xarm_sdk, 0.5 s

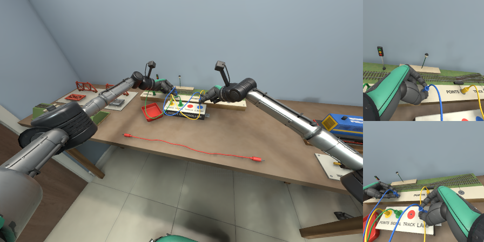R 684 72 85, 6 76 -65, 98 -18 -11, 2, tips 12 34 124, 16 58 125, 7 45 65, -10 42 58, -22 41 52. L 771 232 60, 9 -76 -64, -98 -17 6, 1, tips 11 -34 124, 17 -55 125, 7 -45 64, -10 -42 57, -21 -41 52. Base. Head 15 31. Camera 183 23 417, 70 22 -68, 25 -97 -6
right.set_servo_cartesian([683.6, 71.9, 85.4, -170.2, -48.7, 72.3])
right.set_gripper_position(18)
right.move_thumb(11.9, 34.5, 124.1)
right.move_index(15.9, 58.3, 125.3)
right.move_middle(6.8, 44.6, 65.1)
right.move_ring(-10.3, 41.9, 57.5)
right.move_little(-21.7, 41.0, 51.9)
left.set_servo_cartesian([770.7, 232.2, 60.2, 174.5, -50.1, -76.2])
left.set_gripper_position(11)
left.move_thumb(10.8, -33.5, 124.3)
left.move_index(17.1, -54.8, 125.1)
left.move_middle(6.5, -44.7, 64.2)
left.move_ring(-9.8, -42.2, 57.2)
left.move_little(-21.5, -41.3, 52.1)
base.move(0.0, 0.0, 0.0)
head.move(14.7, 30.8)

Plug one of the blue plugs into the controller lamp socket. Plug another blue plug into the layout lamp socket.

right.set_servo_cartesian([684.1, 72.1, 85.0, -170.2, -48.6, 72.2])
right.set_gripper_position(0)
right.move_thumb(12.9, 41.5, 122.1)
right.move_index(16.8, 51.7, 123.3)
right.move_middle(6.8, 44.6, 65.2)
right.move_ring(-10.5, 41.9, 57.7)
right.move_little(-21.7, 41.0, 52.9)
left.set_servo_cartesian([769.0, 232.7, 43.9, 174.4, -50.0, -76.1])
left.set_gripper_position(0)
left.move_thumb(21.1, -80.4, 97.5)
left.move_index(25.4, -14.1, 96.1)
left.move_middle(6.5, -45.0, 63.2)
left.move_ring(-10.3, -42.8, 56.7)
left.move_little(-21.4, -41.3, 51.1)
base.move(0.1, 0.0, 0.0)
